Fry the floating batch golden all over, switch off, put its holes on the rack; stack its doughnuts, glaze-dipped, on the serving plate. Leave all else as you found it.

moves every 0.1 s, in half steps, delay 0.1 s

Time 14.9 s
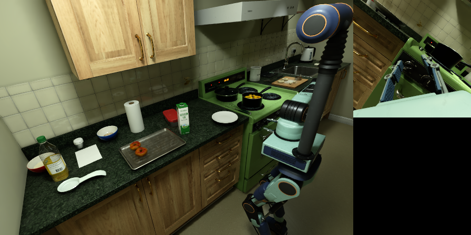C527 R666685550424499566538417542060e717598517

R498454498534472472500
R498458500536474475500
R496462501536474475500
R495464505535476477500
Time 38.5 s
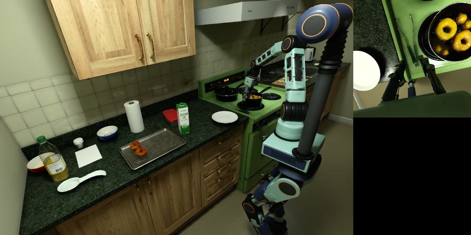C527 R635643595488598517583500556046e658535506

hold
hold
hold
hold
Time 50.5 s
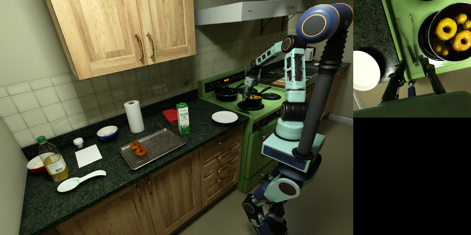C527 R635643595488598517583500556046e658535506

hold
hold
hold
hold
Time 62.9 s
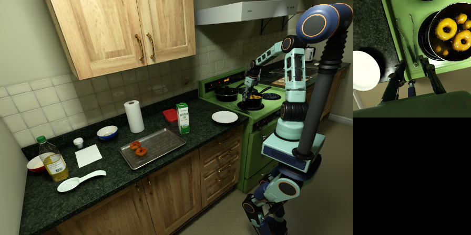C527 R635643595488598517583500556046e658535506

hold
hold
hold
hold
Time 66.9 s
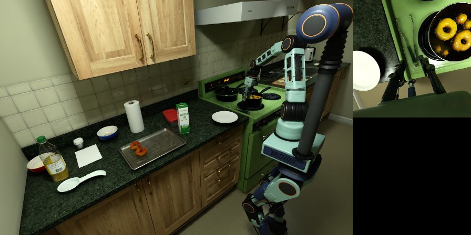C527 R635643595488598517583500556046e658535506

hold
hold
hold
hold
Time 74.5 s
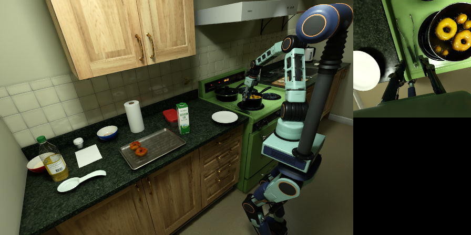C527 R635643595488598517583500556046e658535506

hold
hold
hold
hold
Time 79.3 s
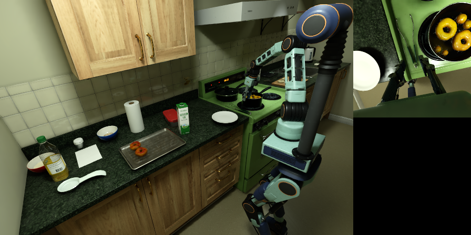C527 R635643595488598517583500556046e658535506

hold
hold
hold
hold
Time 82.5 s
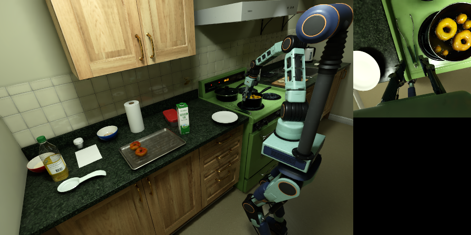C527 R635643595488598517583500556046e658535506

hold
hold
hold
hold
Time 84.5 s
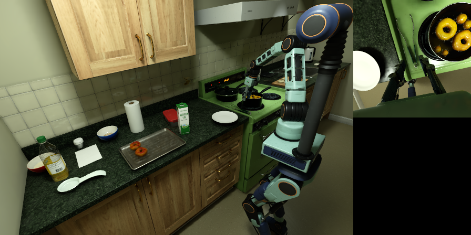C527 R635643595488598517583500556046e658535506

hold
hold
hold
hold
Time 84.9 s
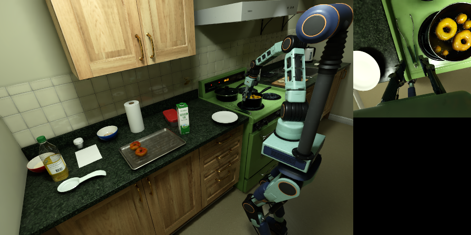C527 R635643595488598517583500556046e658535506

hold
hold
hold
hold
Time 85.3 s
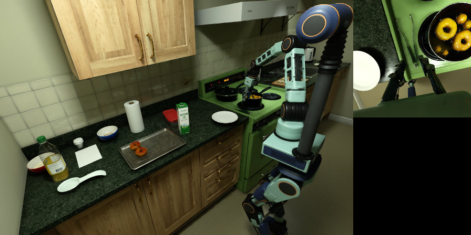C527 R635643595488598517583500556046e658535506

hold
hold
hold
hold
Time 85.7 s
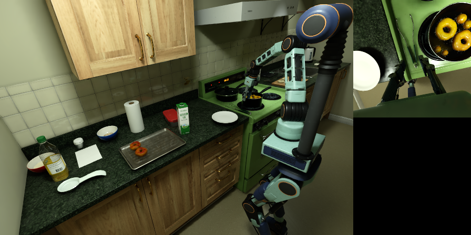C527 R635643595488598517583500556046e658535506

hold
hold
hold
hold
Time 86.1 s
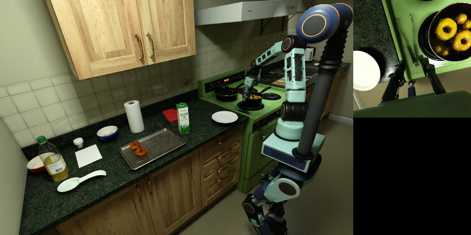C527 R635643595488598517583500556046e658535506

hold
hold
hold
hold
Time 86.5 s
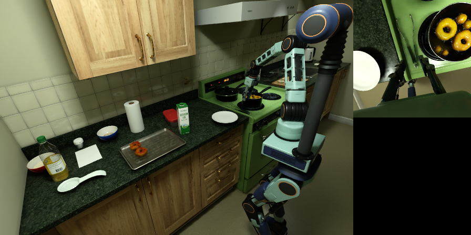C527 R635643595488598517583500556046e658535506

hold
hold
hold
hold
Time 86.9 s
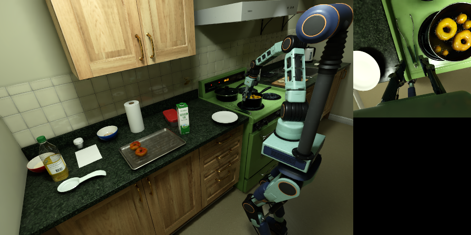C527 R635643595488598517583500556046e658535506

hold
hold
hold
hold
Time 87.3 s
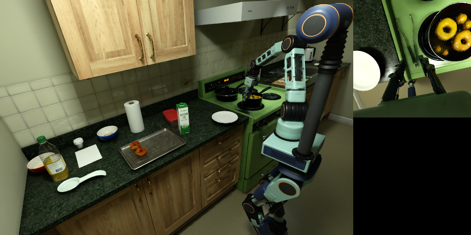C527 R635643595488598517583500556046e658535506

hold
hold
hold
hold
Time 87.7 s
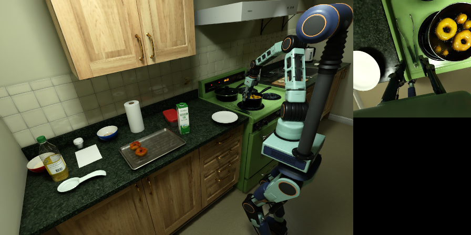C527 R635643595488598517583500556046e658535506

hold
hold
hold
hold
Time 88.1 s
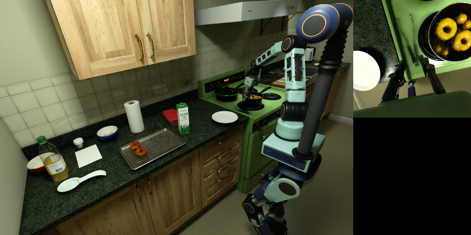C527 R635643595488598517583500556046e658535506

hold
hold
hold
hold
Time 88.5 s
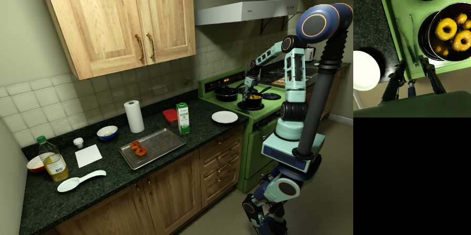C527 R635643595488598517583500556046e658535506

hold
hold
hold
hold
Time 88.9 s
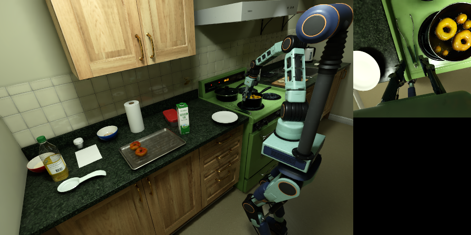C527 R635643595488598517583500556046e658535506

hold
hold
hold
hold
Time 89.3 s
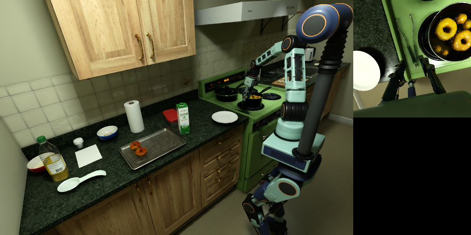C527 R635643595488598517583500556046e658535506

hold
hold
hold
hold
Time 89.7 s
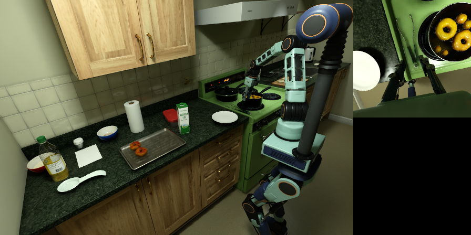C527 R635643595488598517583500556046e658535506

hold
hold
hold
hold
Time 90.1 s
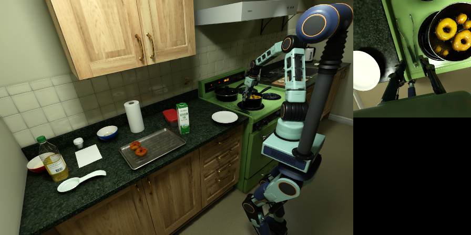C527 R635643595488598517583500556046e658535506

hold
hold
hold
hold
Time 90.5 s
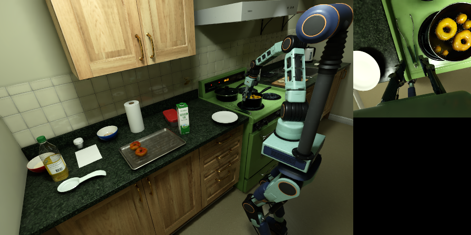C527 R635643595488598517583500556046e658535506

hold
hold
hold
hold
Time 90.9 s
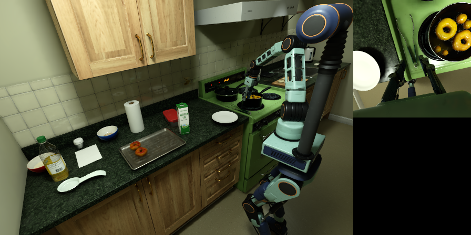C527 R635643595488598517583500556046e658535506

hold
hold
hold
hold
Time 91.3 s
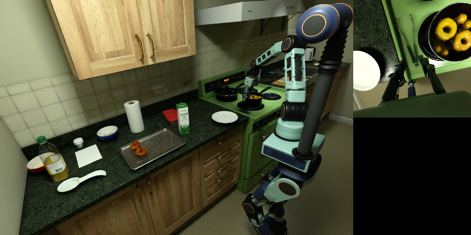C527 R635643595488598517583500556046e658535506

hold
hold
hold
hold
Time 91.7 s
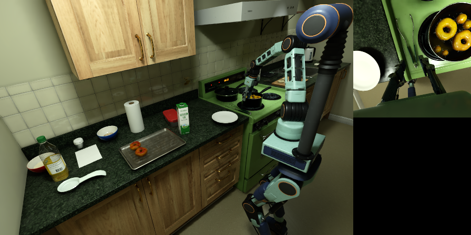C527 R635643595488598517583500556046e658535506

hold
hold
hold
hold
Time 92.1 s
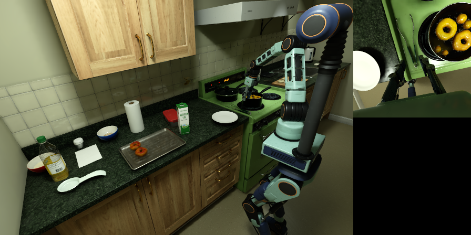C527 R635643595488598517583500556046e658535506

hold
hold
hold
hold
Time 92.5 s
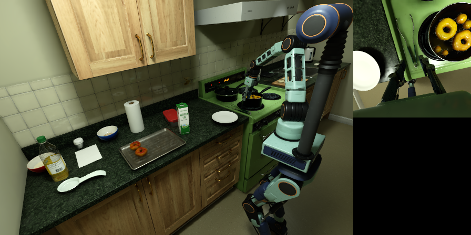C527 R635643595488598517583500556046e658535506

hold
hold
hold
hold
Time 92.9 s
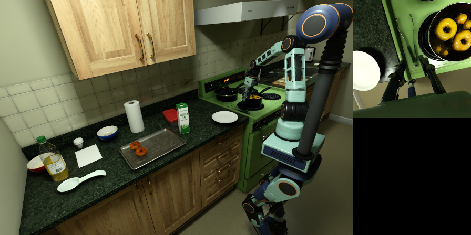C527 R635643595488598517583500556046e658535506

hold
hold
hold
hold
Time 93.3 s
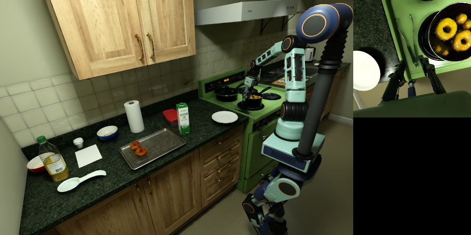C527 R635643595488598517583500556046e658535506

hold
hold
hold
hold
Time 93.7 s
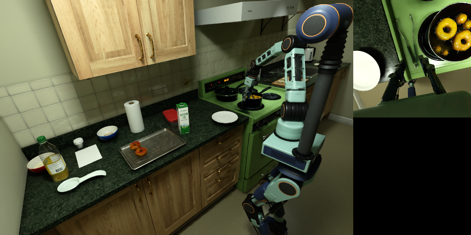C527 R635643595488598517583500556046e658535506

hold
hold
hold
hold
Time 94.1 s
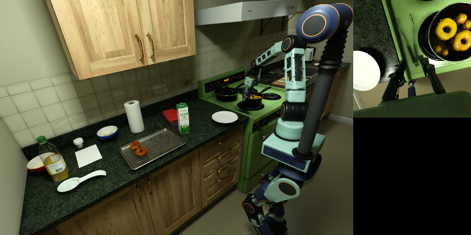C527 R635643595488598517583500556046e658535506

hold
hold
hold
hold
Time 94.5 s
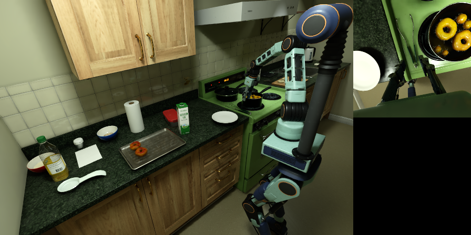C527 R635643595488598517583500556046e658535506

hold
hold
hold
hold
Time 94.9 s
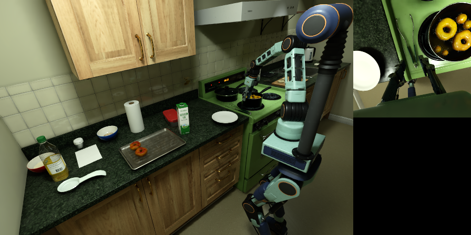C527 R635643595488598517583500556046e658535506

hold
hold
hold
hold
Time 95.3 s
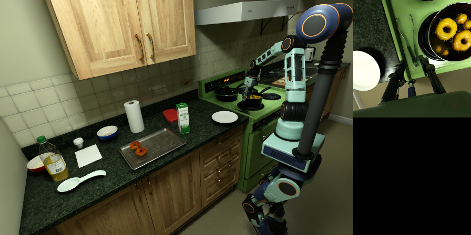C527 R635643595488598517583500556046e658535506

hold
hold
hold
hold
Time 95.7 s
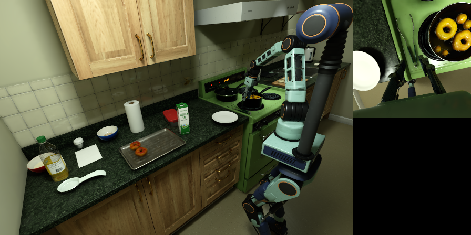C527 R635643595488598517583500556046e658535506

hold
hold
hold
hold
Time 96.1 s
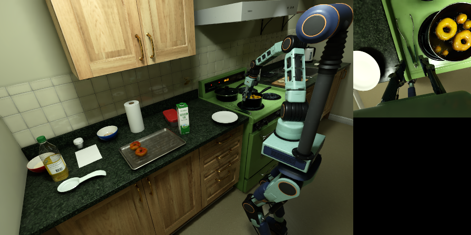C527 R635643595488598517583500556046e658535506

hold
hold
hold
hold
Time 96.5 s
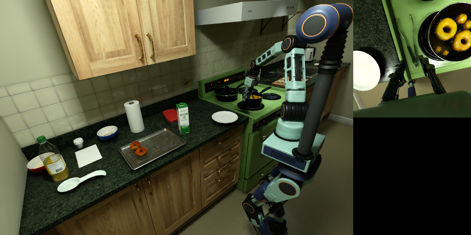C527 R635643595488598517583500556046e658535506

hold
hold
hold
hold
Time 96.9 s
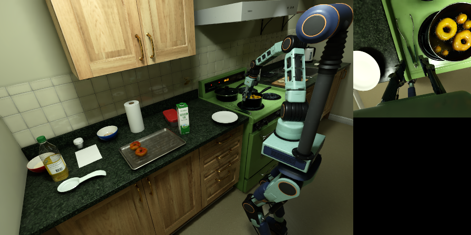C527 R635643595488598517583500556046e658535506

hold
hold
hold
hold
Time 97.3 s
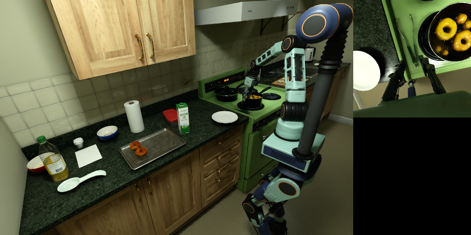C527 R635643595488598517583500556046e658535506

hold
hold
hold
hold
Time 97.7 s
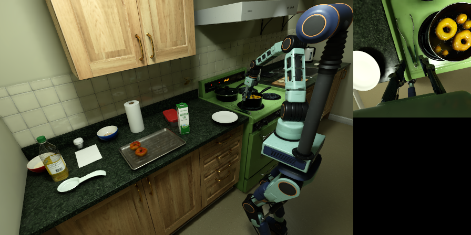C527 R635643595488598517583500556046e658535506

hold
hold
hold
hold
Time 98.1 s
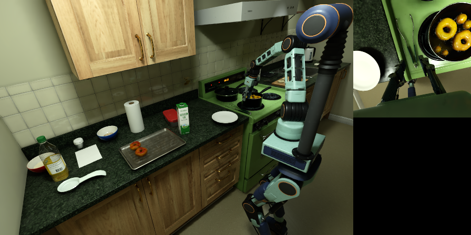C527 R635643595488598517583500556046e658535506

hold
hold
hold
hold
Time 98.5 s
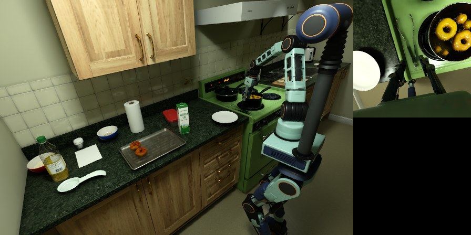C527 R635643595488598517583500556046e658535506

hold
hold
hold
hold
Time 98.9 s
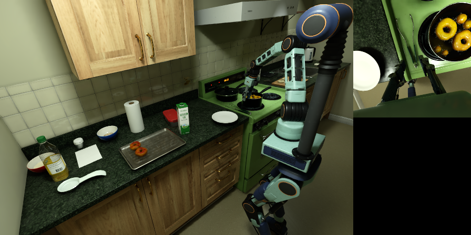C527 R635643595488598517583500556046e658535506

hold
hold
hold
hold
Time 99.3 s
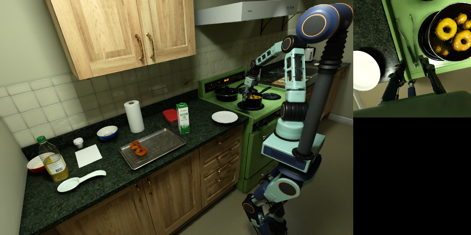C527 R635643595488598517583500556046e658535506

hold
hold
hold
hold
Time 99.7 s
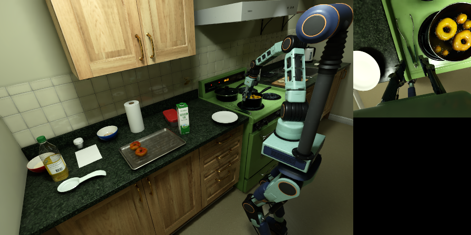C527 R635643595488598517583500556046e658535506

hold
hold
hold
hold
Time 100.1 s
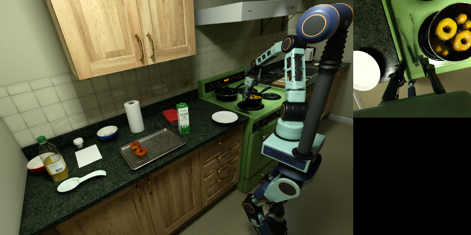C527 R635643595488598517583500556046e658535506

hold
hold
hold
hold
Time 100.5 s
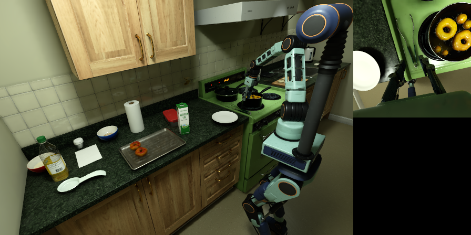C527 R635643595488598517583500556046e658535506

hold
hold
hold
hold
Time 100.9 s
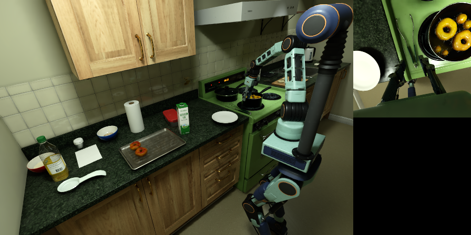C527 R635643595488598517583500556046e658535506

hold
hold
hold
hold
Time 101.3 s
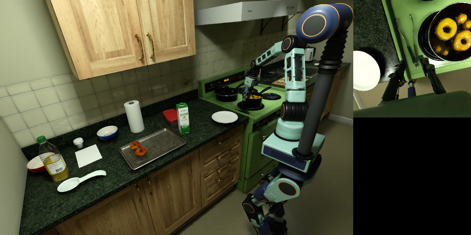C527 R635643595488598517583500556046e658535506

hold
hold
hold
hold
